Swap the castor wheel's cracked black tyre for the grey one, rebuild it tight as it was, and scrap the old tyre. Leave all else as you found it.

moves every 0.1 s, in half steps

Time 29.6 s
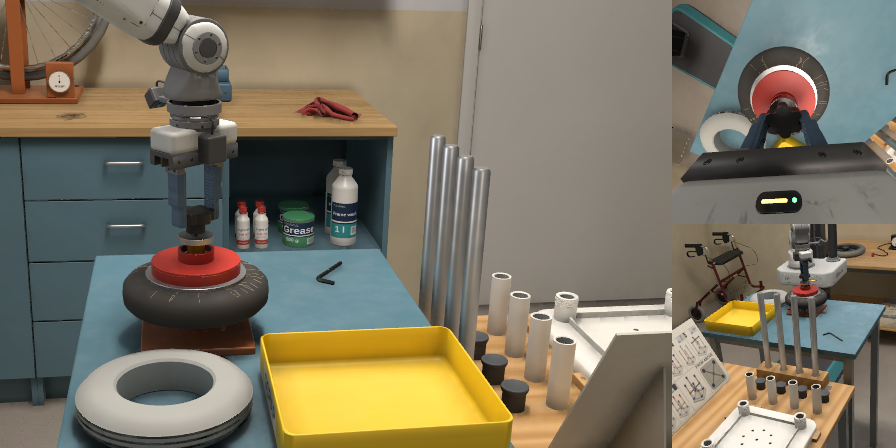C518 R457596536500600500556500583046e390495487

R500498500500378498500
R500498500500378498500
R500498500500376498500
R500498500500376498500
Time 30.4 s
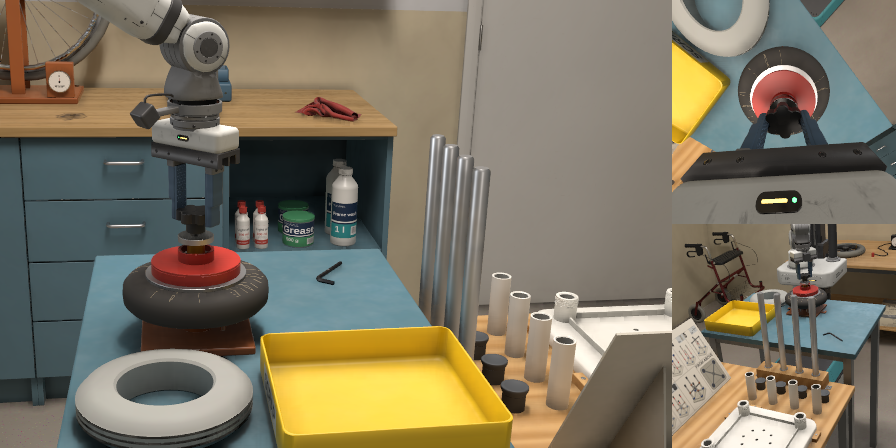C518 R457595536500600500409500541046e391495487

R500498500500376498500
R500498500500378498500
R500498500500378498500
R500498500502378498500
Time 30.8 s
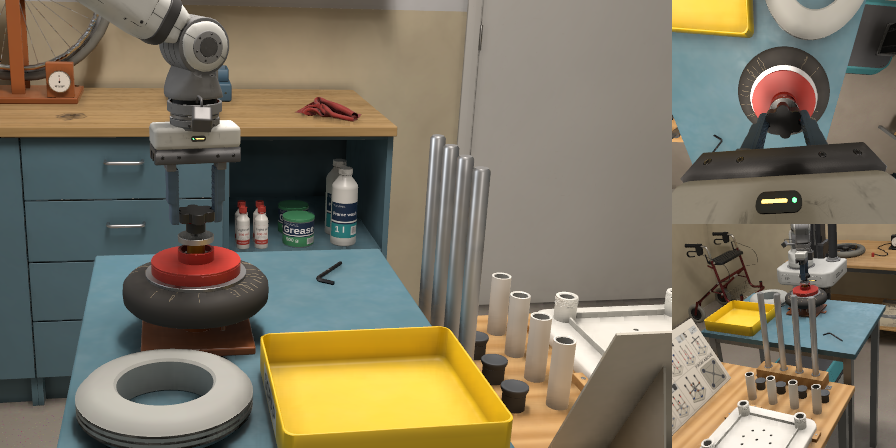C518 R457595536500600499410499457046e391495487

R500498500502378498500
R500498500500376498500
R500498500500376498500
R500498500502378500500
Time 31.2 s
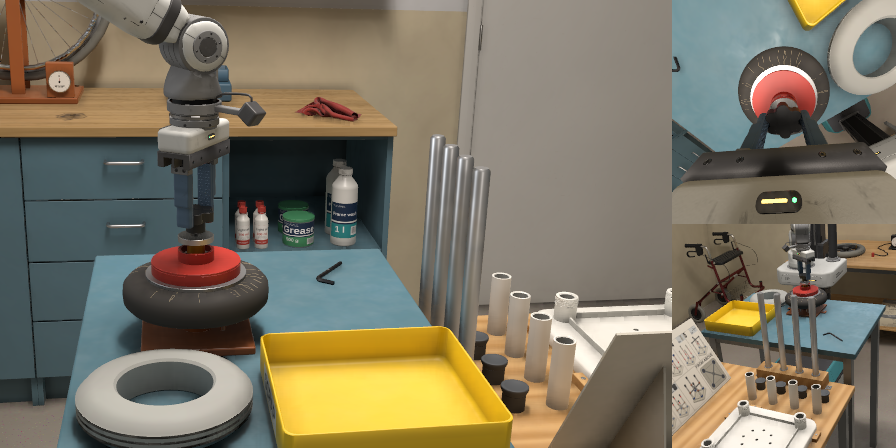C518 R457595536500600499476499403046e390495487

R500498500500378500500
R500498500500384498500
R500498500502426500500
R500498500500470500512
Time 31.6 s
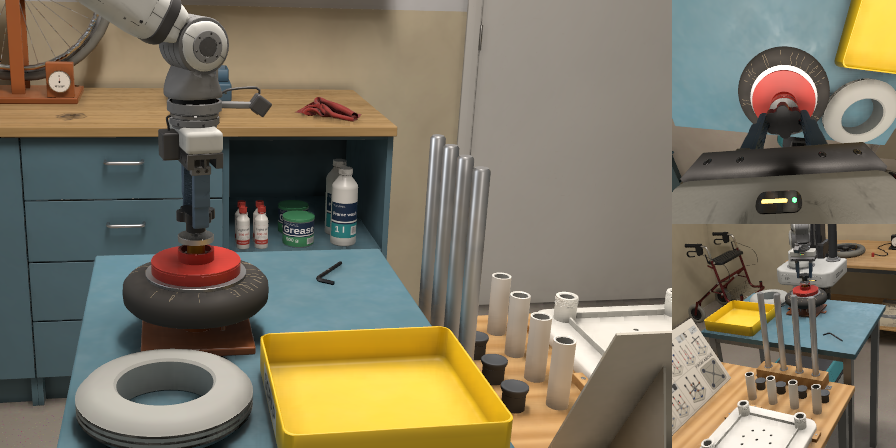C518 R457595536500600500539500408046e390495487

hold
hold
hold
hold
hold
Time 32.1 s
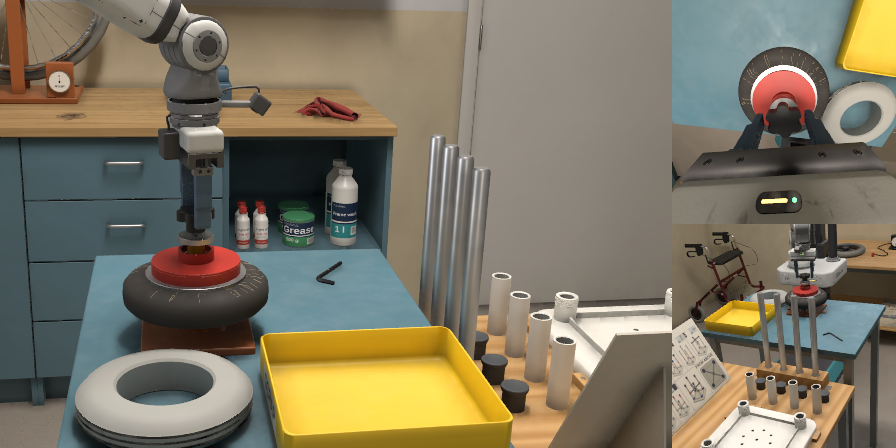C518 R458595536500600500540500408058e390495487

R500500500500508500500
R500500500502548500500
R500500500502594500500
R500500498500618500500
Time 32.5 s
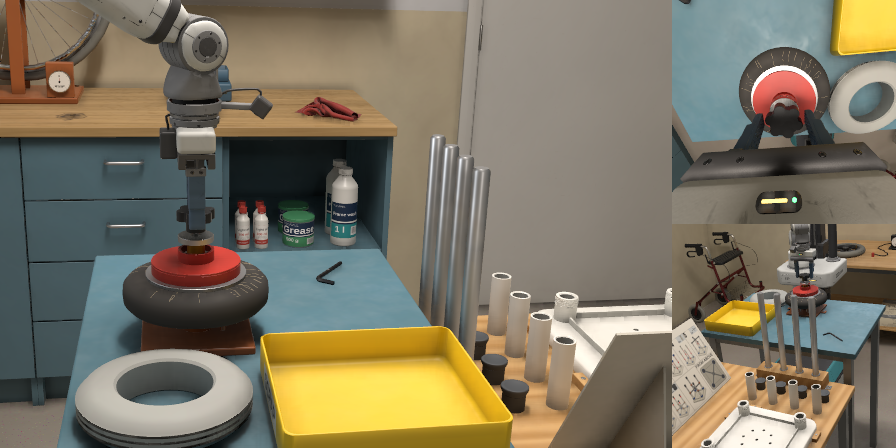C518 R458595536500600500519500402058e390495487

R500500500500622500500
R500500500500622500500
R500500500500622500500
R500500500500622502500
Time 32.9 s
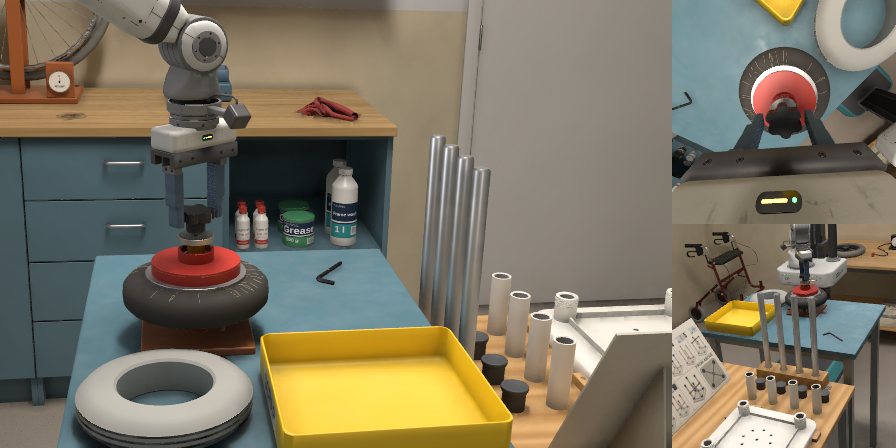C518 R458595536501600500429500429058e390495487

R500500500502622502500
R500498500502624500500
R498498500500624500500
R498500500500622500500
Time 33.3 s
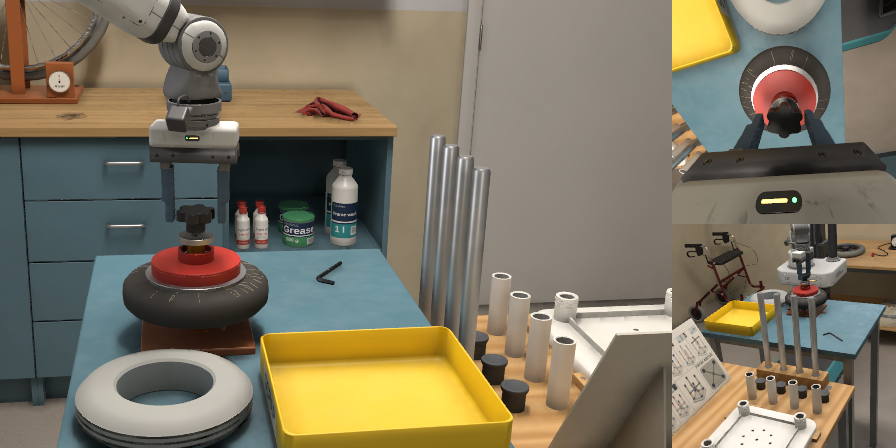C518 R458595536500600500400500509058e390495487

R500500500500622502500
R500500498500622502500
R500500500500622500500
R500500500500622500500
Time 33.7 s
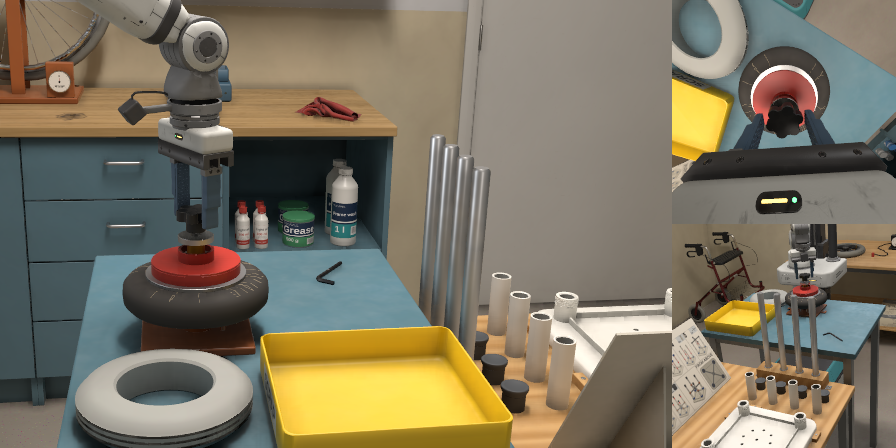C518 R458595536500600500443500582058e390495487

R500498500502622500500
R500498500502624500500
R500500500500624500500
R500500500500622502500
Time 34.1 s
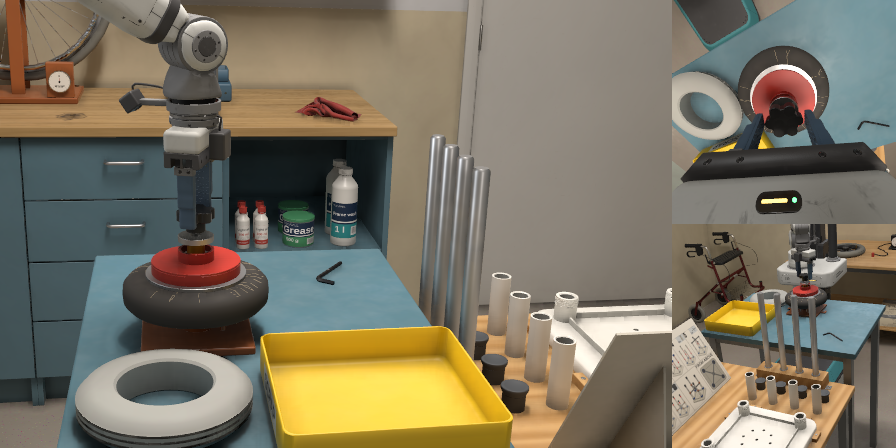C518 R458595536500600500526500597058e390495487

R500500500500622500500
R500500500500622500500
R498500500502622500500
R500500500502622500500
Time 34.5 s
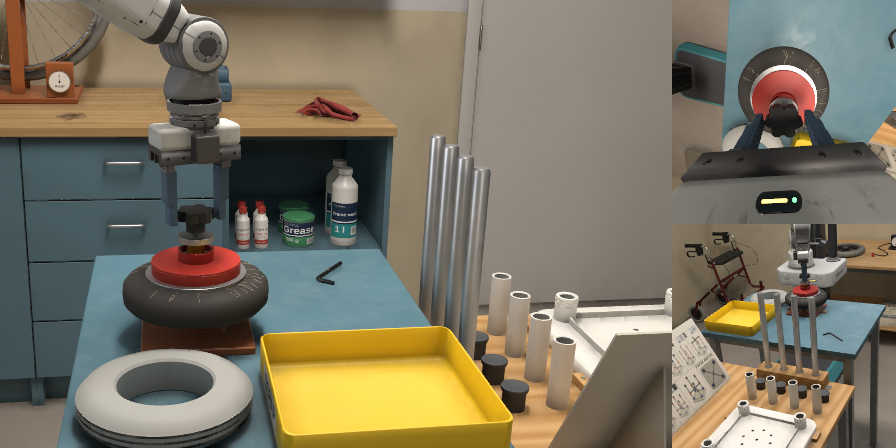C518 R458595537500600500591500542058e390495487

R500498498500616500500
R500498500500574500500
R500500500500530500476
hold
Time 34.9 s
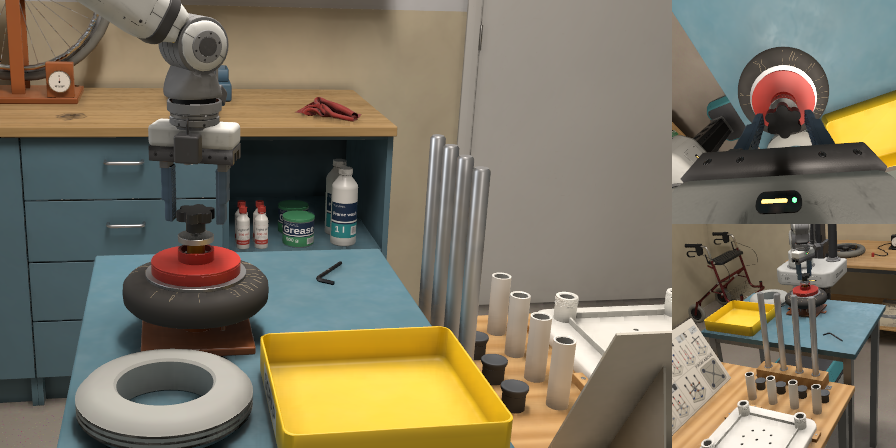C518 R458595536500600500599500489058e390495487

hold
hold
hold
hold
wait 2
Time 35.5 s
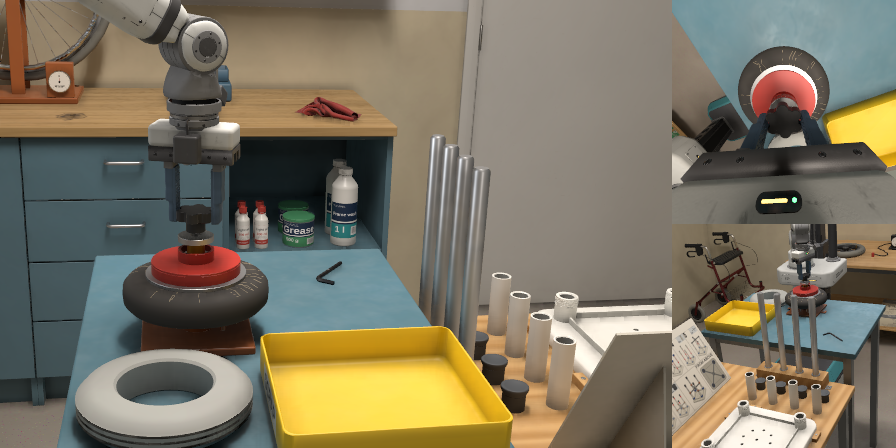C518 R457595536500600500599500489046e390495487

R500500500500454500500
R500498500500406500500
R500498500500384500500
R500498500500384500500
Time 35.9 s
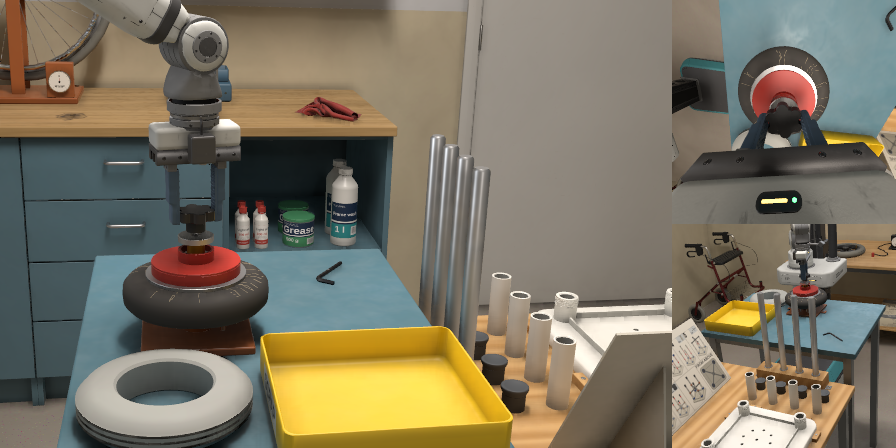C518 R457595536500600500587500549046e390495487

R500498500500382500500
R500498500500382498500
R500498500500382498500
R500498500500382498500
